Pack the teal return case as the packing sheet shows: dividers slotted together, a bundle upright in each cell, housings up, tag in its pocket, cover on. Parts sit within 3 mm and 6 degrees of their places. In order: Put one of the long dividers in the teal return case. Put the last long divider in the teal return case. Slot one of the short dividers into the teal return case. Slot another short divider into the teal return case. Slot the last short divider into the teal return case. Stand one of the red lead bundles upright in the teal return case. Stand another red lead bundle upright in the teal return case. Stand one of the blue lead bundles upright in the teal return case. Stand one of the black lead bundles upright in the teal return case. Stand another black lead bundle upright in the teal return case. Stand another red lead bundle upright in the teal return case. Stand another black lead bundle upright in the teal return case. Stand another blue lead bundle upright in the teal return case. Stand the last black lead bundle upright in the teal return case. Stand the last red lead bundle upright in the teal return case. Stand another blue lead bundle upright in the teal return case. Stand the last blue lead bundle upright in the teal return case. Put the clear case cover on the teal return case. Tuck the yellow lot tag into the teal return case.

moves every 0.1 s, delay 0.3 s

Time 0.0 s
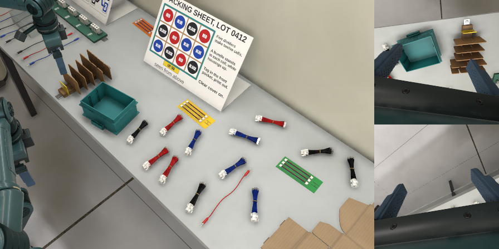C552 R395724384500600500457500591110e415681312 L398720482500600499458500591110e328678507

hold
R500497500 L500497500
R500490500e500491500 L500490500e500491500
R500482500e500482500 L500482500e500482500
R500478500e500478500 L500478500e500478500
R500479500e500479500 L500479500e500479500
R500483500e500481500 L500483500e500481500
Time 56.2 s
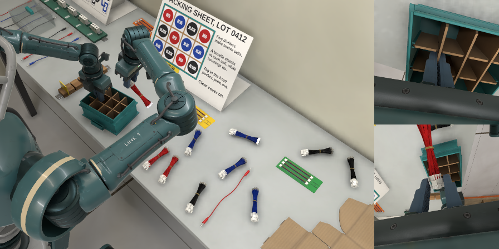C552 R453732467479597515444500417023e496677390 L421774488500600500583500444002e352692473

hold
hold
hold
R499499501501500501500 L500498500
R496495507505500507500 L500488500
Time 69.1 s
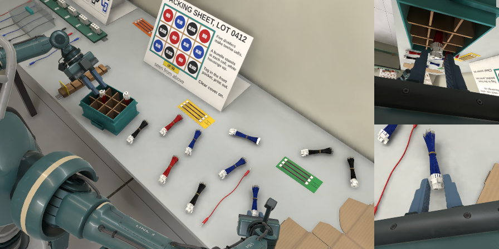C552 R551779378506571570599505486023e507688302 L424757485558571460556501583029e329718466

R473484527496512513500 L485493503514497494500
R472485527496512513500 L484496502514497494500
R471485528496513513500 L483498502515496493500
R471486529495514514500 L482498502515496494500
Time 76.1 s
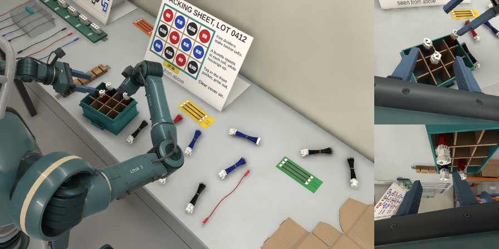C552 R446752485448572546451520415056e486721387 L422749484576558529536500407060e302710460

R550505478510493486500 L552500486
R550506477509493486500 L552503486
R550507477509494485500 L552506486
R550506478509494485500 L551510487
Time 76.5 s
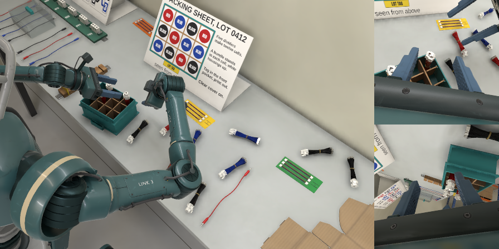C552 R468754475459573554467543416059e498722372 L445749478577557529535500407060e324719465

R551507477508493485500 L549516487
R550507477507493484500 L545522488
R550506478507493484500 L538527489
R550507478507493484500 L530528492
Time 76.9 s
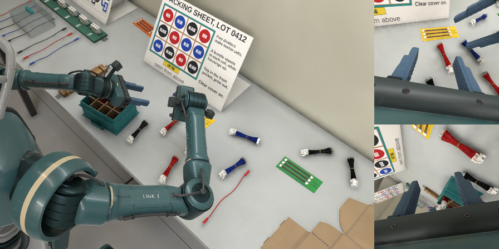C552 R488756467468573560484558420059e505720358 L465752473577557529535500407060e348724463

R550507478506494484500 L516518496
R549507477505494483500 L504506499
R546506479505494484500
R539505483504493485500
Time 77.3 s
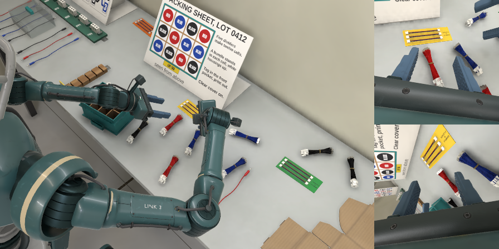C552 R513760456481572566510569428059e508718346 L484764468576557529535500406060e365728456

R523504490504484479500
R507501497504474473500 L500501500
R500500500503470470500
R500500500503469469500
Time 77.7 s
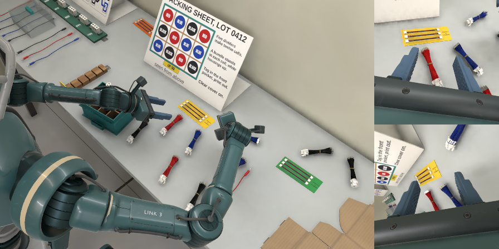C552 R530763448490571570531569434059e509717339 L484764468577557529536500407060e366728455

R500500500503469469500
R500500500503469470500
R499500500503469470500
R500500500503471471500
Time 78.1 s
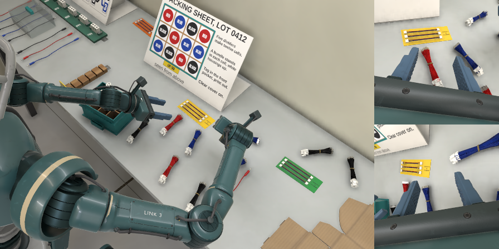C552 R532763447491570571585542468059e509717338 L484764468577557529535500407060e366728455

R500500500502482482500
hold
hold
hold
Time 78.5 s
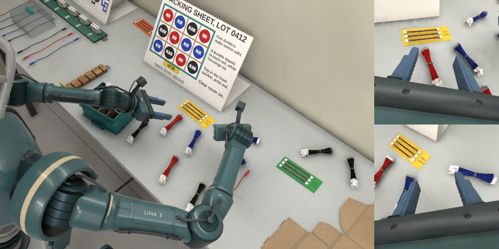C552 R532763447492570570599502510059e509717338 L484764467577557529535500407060e366728455

B501499500
B503496498
B506492496
B510487493
B513483491
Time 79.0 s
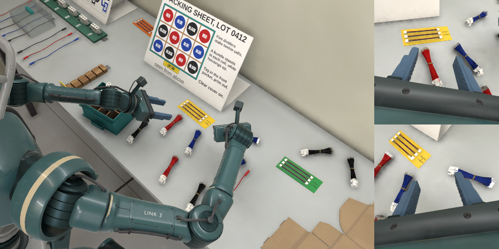C552 R532763447491570570599500512059e509717338 L484764468577557529535500407060e366728455

B515480489
B517476487
B519472486
B522469484
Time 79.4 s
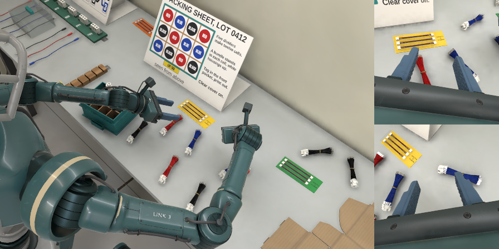C552 R540763445493570571600500510059e515717337 L492764466577557528534500406060e375728456

B523467483
B524466482
B526464481
B527463481
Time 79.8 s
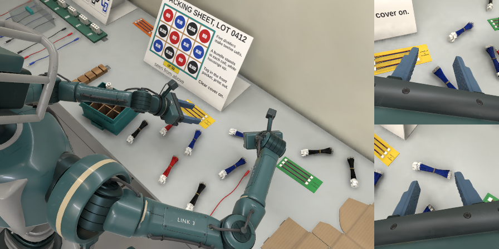C552 R559763439496570571600500506059e529717332 L512764462578557524530500404060e394728458

B527462481
B526462480
B526463480
B525464481
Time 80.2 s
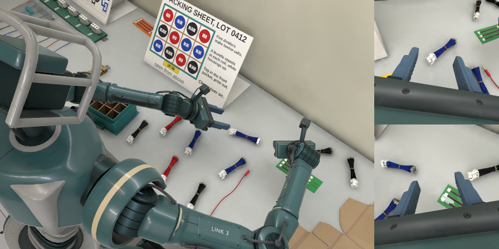C552 R583763430500570571600500500059e547717325 L537764456580557520524500403060e419728458

B524466482
B523468483
B522470485
B519473486
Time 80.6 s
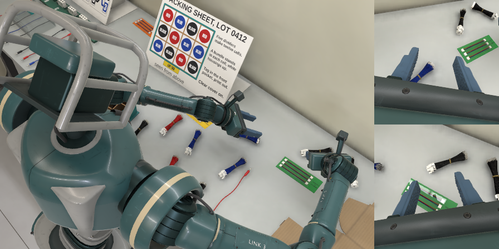C552 R607763419504570571600500494059e565717316 L563764448581557515518500402060e445728457

B517477488
B514480489
B512484491
B509488494
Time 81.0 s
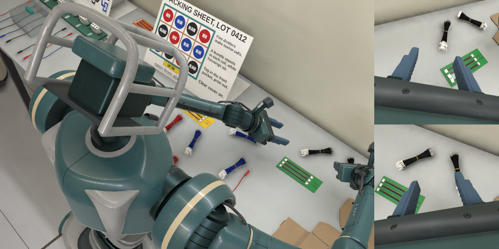C552 R626763410508570571599500489059e579717309 L584765440581557511513500401060e467728455

B506492496
hold
hold
hold
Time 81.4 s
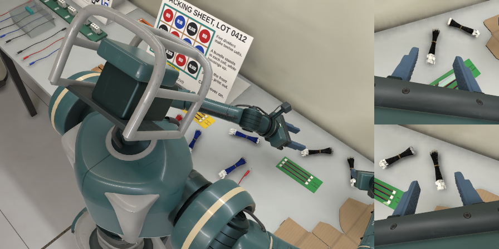C552 R637763404509570570599500486059e587717304 L595764436581557509511500401060e478728454

hold
hold
hold
hold
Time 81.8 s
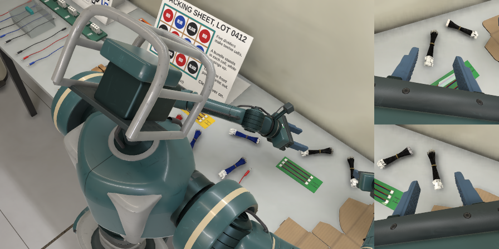C552 R637763403510570570599500486059e587717304 L596764435582557508510500401060e480728454

R498515507500499500478 L509513504500501500478
R496531513500498501500 L517527507500501501500
R496539511501498501500 L515535506500501501500
R499536505501498500500 L509534503500501501500
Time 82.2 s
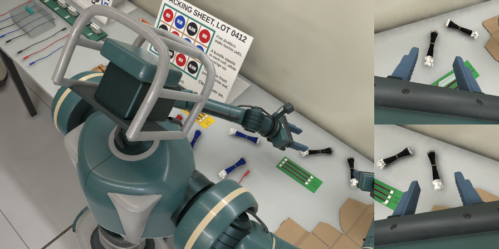C552 R638763403510570570599500486059e587717304 L596764435582557508510500401060e480728454

R499529502 L503530501
R500522501 L501523500
R500513500 L500513500
hold
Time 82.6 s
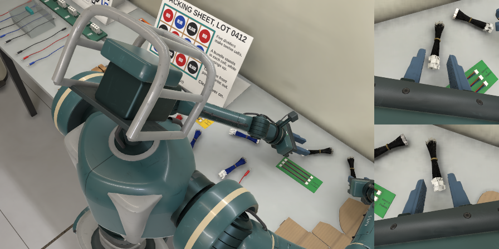C552 R636779407507570571599501489037e585724311 L602779438581558507508500400038e485729448

L499500500
R500499500500500500476 L499500500500500500476
hold
L500500500
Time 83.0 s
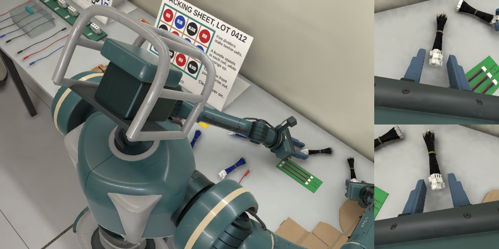C552 R636784408507570571599501489037e584726313 L602784438581558507508500400038e486731445

R500500500
hold
hold
hold
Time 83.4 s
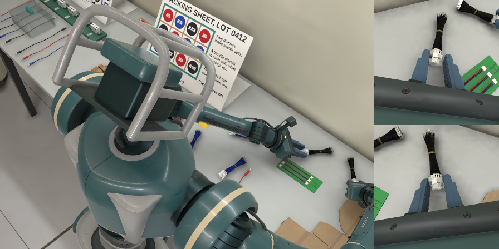C552 R636784408507570571599501489024e584726313 L602784438581558507508500400024e486731445

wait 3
L500500499
R499500499
hold
R500500500
hold
R500498500 L499498500
R498487501499501502500 L497487501498499501500
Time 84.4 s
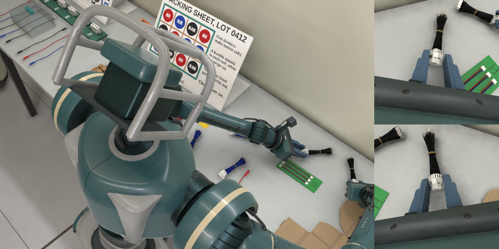C552 R636784407507570571599501489023e584726313 L602784437581558507509500400024e486731445

R494475502498503505500 L494475503495498503500
R483470506496506509500 L485471505491496506500e489489521
R472472510494509512500 L475473509488494508500
R466476513493510513500 L469476511486493508500
R464479515493511513500 L466478512486492509500
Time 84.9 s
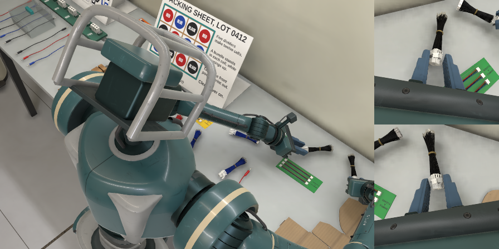C552 R635778408506571570599504487023e586723311 L601778438580560506510497401024e485729449

R463481515493511513500 L465481512487492510500
R462482515493511513500 L465482513487491510500
R461483515493512513500 L464484513487491510500
R461484516493512512500 L463485513488491510500
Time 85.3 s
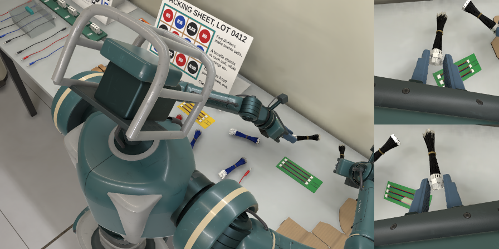C552 R621767413502579562594520472023e588718310 L588768442571570501522479405024e475725459

R461485516492512511500 L463485514488490510500
R461485515492512511500 L463485514489490511500
R461485515492512511500 L463486513489490511500
R461486515491512510500 L463486513489489511500
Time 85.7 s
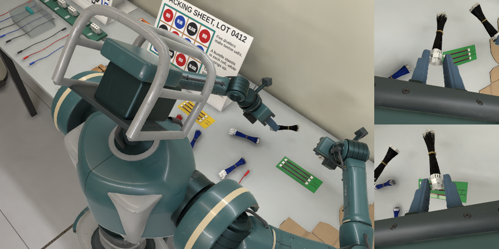C552 R604759419496585553582533453023e590716316 L572760447560580496539466414024e465721467

R460486516491513510500 L462486514490489511500
R460485516491513510500 L461487514491489512500
R460486516491513509500 L462487514491488512500
R460487516491513508500 L462486514492488512500
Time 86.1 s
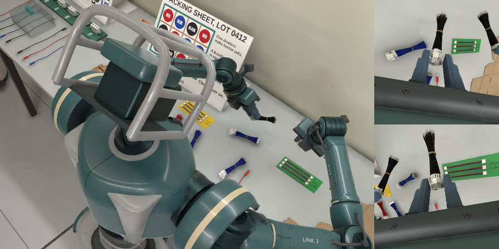C552 R586753426491590542566537435023e590716328 L555753453548587490557460428024e455717473

R460487515491513508500 L462487514492488512500
R460486515490513508500 L462487514492488512500
R460487516490513507500 L461487514493488512500
R460487516490513506500 L461487515494487513500
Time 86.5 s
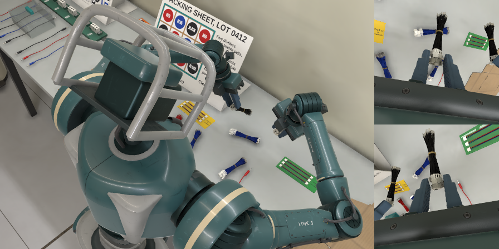C552 R568746433486594531546534418023e588715343 L538747459535593486575464445024e446712476

R460487516490514506500 L461487514495487513500
R461487516490514505500 L461487514495488513500
R460487515490513505500e480485534 L461488514495488513500
R460487515490513505500e480481532 L462487514496487513500
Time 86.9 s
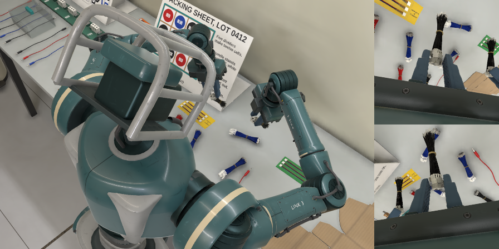C552 R550740439481596519526524406023e581712360 L521741465521596481589473464024e436707478

R463487515490513504500e479480529 L463488513497488513500
R467488513491512503500e481479524 L467489512498489511500
R480493507495507502500e489485514 L480493508499494507500e489491500
R494498502 L494498502499498503500e498493501
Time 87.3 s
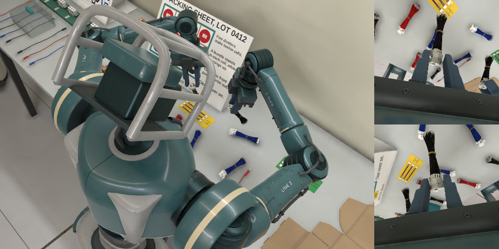C552 R533735446476597508504509401023e572706375 L504735470506597476598490483024e427702479

Le501497501
L501500500
hold
hold
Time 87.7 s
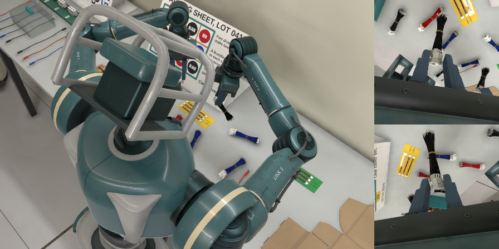C552 R523732449474597502493500400023e567700381 L494732474498597474600500493024e423698479

hold
B499501500
B498503498
B496506496
B493509494
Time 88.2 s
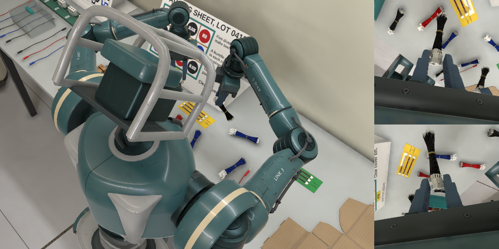C552 R524732449474597502493501400023e567700381 L494732474498597474600500493024e423698479

B491512492
B489515490
B487518488
B485520486
